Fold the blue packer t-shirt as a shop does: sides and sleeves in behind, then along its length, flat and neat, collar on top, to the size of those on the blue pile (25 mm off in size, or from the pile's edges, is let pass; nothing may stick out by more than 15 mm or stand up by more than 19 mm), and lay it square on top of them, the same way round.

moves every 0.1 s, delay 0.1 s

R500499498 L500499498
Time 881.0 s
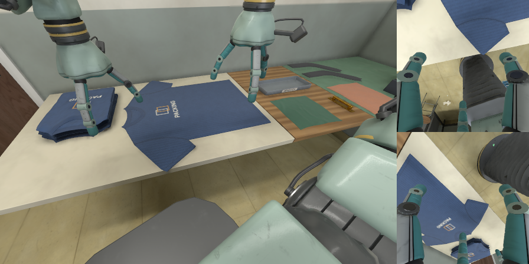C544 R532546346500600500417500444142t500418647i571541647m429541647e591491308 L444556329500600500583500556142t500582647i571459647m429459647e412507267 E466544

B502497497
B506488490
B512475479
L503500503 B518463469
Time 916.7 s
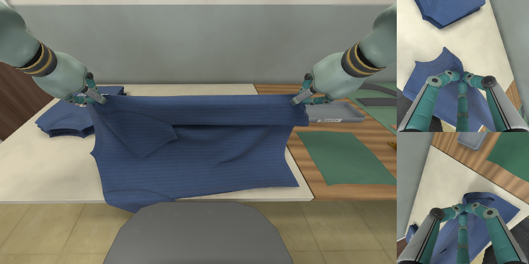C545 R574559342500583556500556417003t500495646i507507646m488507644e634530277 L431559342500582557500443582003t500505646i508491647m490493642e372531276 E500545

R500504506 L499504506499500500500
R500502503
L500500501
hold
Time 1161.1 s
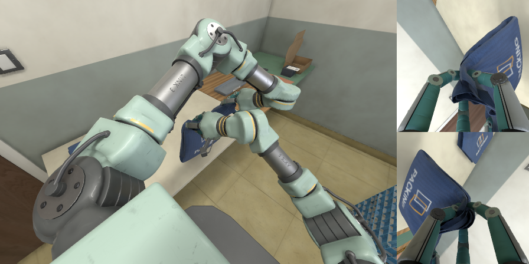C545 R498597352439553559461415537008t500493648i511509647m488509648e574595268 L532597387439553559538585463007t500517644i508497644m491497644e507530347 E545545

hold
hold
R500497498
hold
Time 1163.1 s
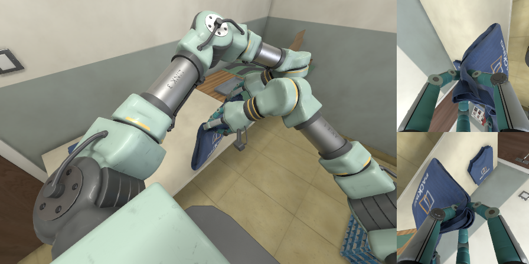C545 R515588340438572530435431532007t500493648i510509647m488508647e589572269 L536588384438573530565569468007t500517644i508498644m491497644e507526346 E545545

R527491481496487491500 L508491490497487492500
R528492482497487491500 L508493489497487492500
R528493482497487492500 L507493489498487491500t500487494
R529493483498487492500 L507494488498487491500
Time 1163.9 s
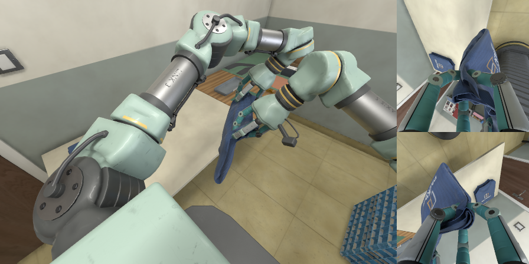C545 R534584328448585509416447514007t500493648i509510647m488508647e598557266 L542584377448585508584553487007t500517645i508498644m491497645e507526346 E545545

R529494484499487492500 L508494485499487491500
R530494484500488492500 L508494485500487491500
R530495484500488492500 L508495484500487492500
R530495484500488491500 L508495483500488492500
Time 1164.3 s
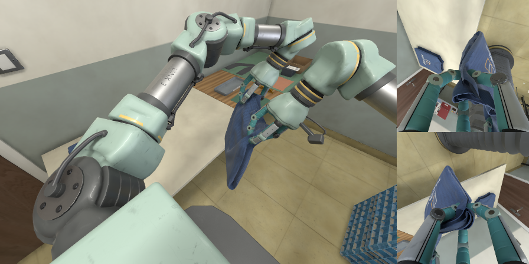C545 R545583323456590500410456500007t500493648i509510647m488508647e602548263 L545583372457590501590543500007t500517645i508498644m491497645e504526347 E545545

R529495484500487491500 L509495482500488492500e496510505
R530495484501487492500 L509495482501488492500
R530495485501487492500 L509495482501487492500
R531495485501488492500 L510495481502487492500i481508488
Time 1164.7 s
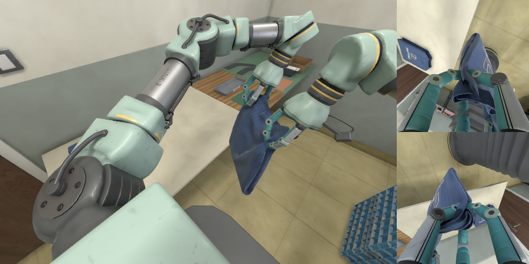C545 R556582318466594495407465486007t500493648i508510647m488507647e605541259 L549582367466594495593534514007t500517645i508498644m491497645e501528349 E545545

R530496485501488492500 L510496480502488493500
R531496485502488493500 L510496480502488493500
R531496485502488493500 L511496479502488493500
R531496485503488493500 L512496479502488493500
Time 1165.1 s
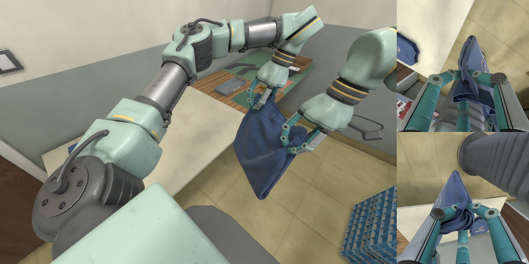C545 R567581314476597492408474471007t500493648i508510647m487507647e608535254 L553581360475597493592525529007t500517645i508498644m491497645e498531351 E545545

R530496485503488493500 L512496479502488493500
R530497486503488494500 L512497478502488494500
R531497486502488494500 L513497477503488494500
R531497486503489494500 L513497477503488494500
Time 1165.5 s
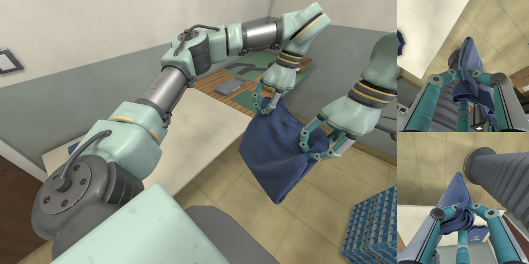C545 R580580309485599493412484455007t500493648i507510647m487507647e613530247 L558580353485599493588516545007t500517645i508498644m491497645e497536353 E545545

R531497486503489494500 L514497477503489494500
R529497487503489495500 L513497477503489495500e508506498
R528498488503490495500 L513497478503490496500
R525498489503490496500 L512497479503491496500
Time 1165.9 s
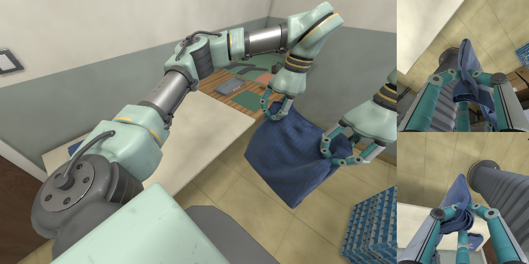C545 R590580305492599494417490445007t500493648i507510646m487507647e616527242 L563580346492600495583510555007t500517645i508498644m491497645e499538353 E545545

R523498489503491496500 L512498481502491497500
R521498490502492497500 L511499482502492497500
R519498491502493497500 L510498483502493497500
R517499492502494498500 L508498485502494497500
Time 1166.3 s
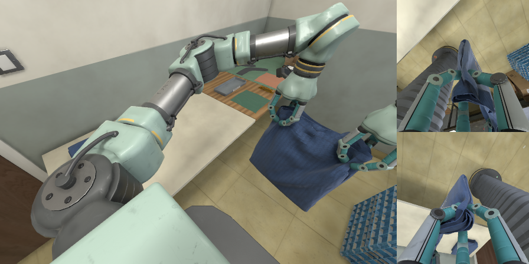C545 R598580302496600497423495436007t500493648i507510646m487507647e619526237 L567580340496600497577505564007t500517645i508498644m491497645e502540352 E545545

R515498493502494498500 L508498486502494498500
R513498493501495498500 L506499488501495498500
R511498494501496498500 L506499489501496499500
R508499495501497499500 L504499492501497499500
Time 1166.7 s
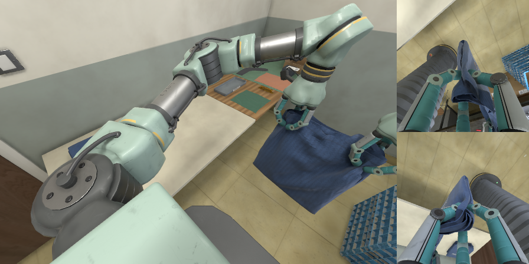C545 R604579300499600499428498431007t500493648i507510646m487507647e621525233 L570580336499600499572502569007t500517645i508498644m492497645e505541351 E545545

R506499497501497499500 L503498493501497499500
R504499497 L501498496
L500498497
hold
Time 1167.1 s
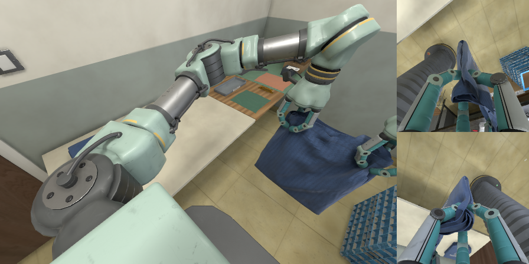C545 R607580299500600500430500428007t500493648i506510646m487507647e622525231 L572580334500600500570500571007t500517645i508498644m492497645e506541350 E545545

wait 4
R498498499 L498499499
R497498499
hold
hold
hold
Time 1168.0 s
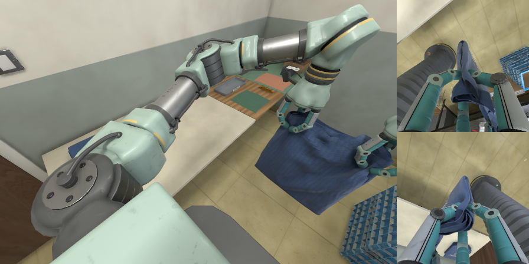C545 R606579299500600500430500429007t500493648i506510646m487507647e622525231 L571580334500600500570500571007t500517645i508498644m492497645e506541350 E545545

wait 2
B500500502
B501500508
B502500518
L498499500 B504500528
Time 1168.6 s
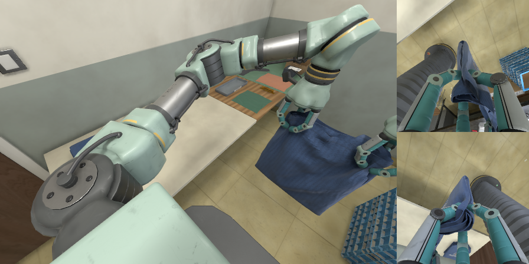C545 R606579299500600500430500428007t500493648i506510646m487507647e621525230 L571580334500600500570500571007t500517645i508498644m492496645e507541350 E545545

B505501538
B506501546
L498499501 B507501554
B508501562
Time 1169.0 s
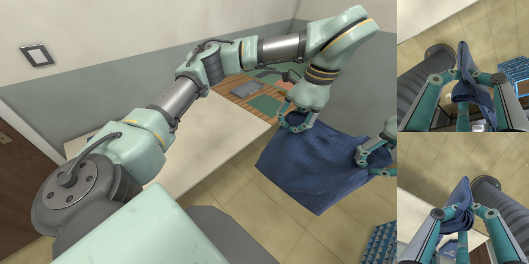C545 R606580300500600500430500428006t500493648i506511646m487507647e621525228 L571580334500600500570500571007t500517645i508498644m492496645e508542350 E545545

B509502569
B509502574
B510502578
B510501581
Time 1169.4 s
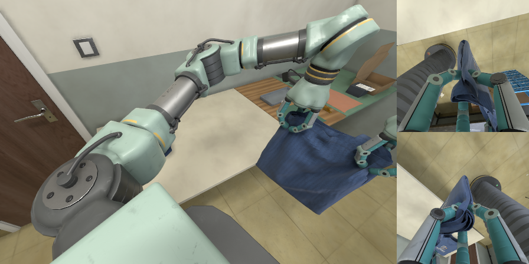C545 R606580299500600500430500429006t500493648i506511646m487506647e621525227 L571580334500600500570500571007t500517645i508498644m492496645e509541350 E545545

B511501583
B511502584
B511502584
B510502583
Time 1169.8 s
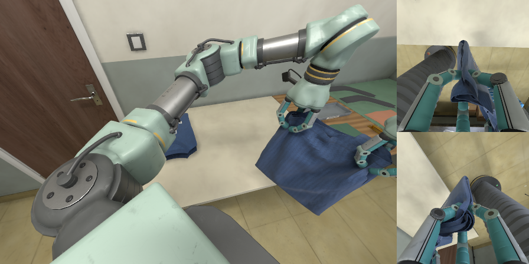C545 R606579299500600500430500429006t500493648i505511646m487506647e621525227 L571580334500600500570500571007t500517645i508498644m492496645e509541350 E545545

B510502581
B510502577
B509501572
B508501566
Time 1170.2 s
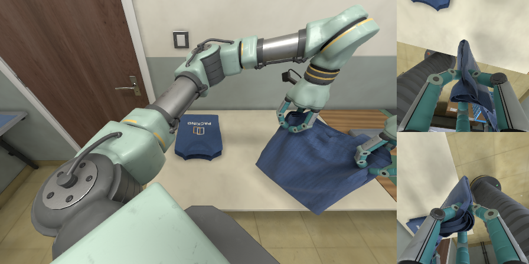C545 R606579299500600499430500429006t500493648i505511646m487506647e622525230 L571580334500600500570500571007t500517645i508498644m492496645e506541350 E545545

B508501559
B507501552
B506501544
B504501535
